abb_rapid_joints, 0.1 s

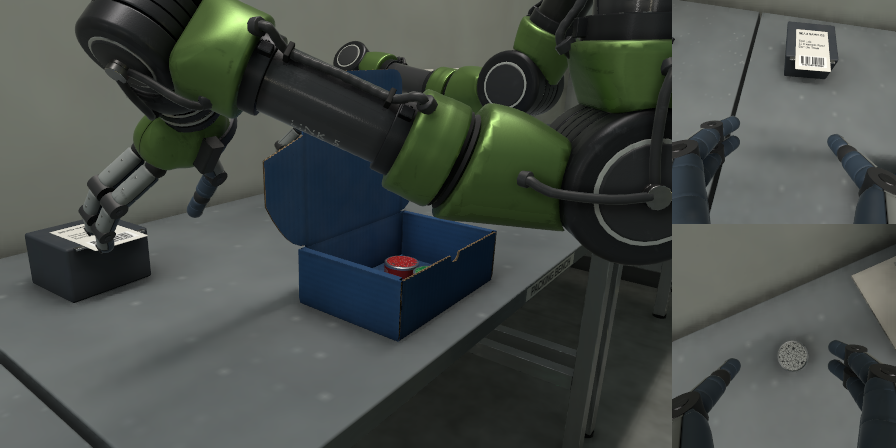R joints 16 19 80 36 -69 91, 684 -348 84, 38 -22 -90, -50 -86 0, 96, tips 0 -57 145, 12 56 147, -12 56 147. L joints 24 -9 122 53 -103 62, 481 257 152, 57 -9 -82, -15 -99 0, 96, tips 0 57 146, 12 -55 146, -12 -56 146. Torso joints 628. Base. Camera 52 640 317, 46 -83 -30, -87 -49 1
T_ROB_R: MoveAbsJ [16.1,18.9,80.4,35.7,-68.6,90.6], vmax, fine, tool0;
T_ROB_R: g_MoveTo 95.6;
T_ROB_R: Set_thumb [0.0,-56.8,145.3];
T_ROB_R: Set_index [11.5,55.8,146.7];
T_ROB_R: Set_middle [-11.5,55.8,146.5];
T_ROB_L: MoveAbsJ [24.0,-8.8,122.2,53.3,-103.0,62.0], vmax, fine, tool0;
T_ROB_L: g_MoveTo 95.6;
T_ROB_L: Set_thumb [0.0,57.0,145.7];
T_ROB_L: Set_index [11.5,-55.4,146.5];
T_ROB_L: Set_middle [-11.5,-56.0,146.4];
Set_torso [628.1];
Set_base [0.0,0.0,0.0];

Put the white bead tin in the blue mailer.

T_ROB_R: MoveAbsJ [17.4,20.7,74.0,37.5,-67.9,88.0], vmax, fine, tool0;
T_ROB_R: g_MoveTo 81.6;
T_ROB_R: Set_thumb [0.0,-47.8,145.3];
T_ROB_R: Set_index [11.5,47.3,146.7];
T_ROB_R: Set_middle [-11.5,46.8,146.5];
T_ROB_L: g_MoveTo 95.7;
T_ROB_L: Set_thumb [0.0,57.1,145.5];
T_ROB_L: Set_index [11.5,-55.7,146.4];
T_ROB_L: Set_middle [-11.5,-55.8,146.3];
